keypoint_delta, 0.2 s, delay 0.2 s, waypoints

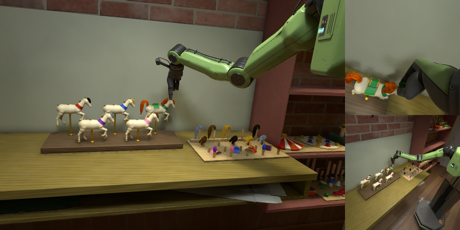R 4 199 1154, -1 100 0, -2 0 100, 2, tips 14 32 124, 16 54 126, 6 45 67, -10 41 59. Base. Camera 412, 2 25 97, 100 -7 0

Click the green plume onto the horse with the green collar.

R499502500500499504501499495t501501499i501499500r500500500 B500500500
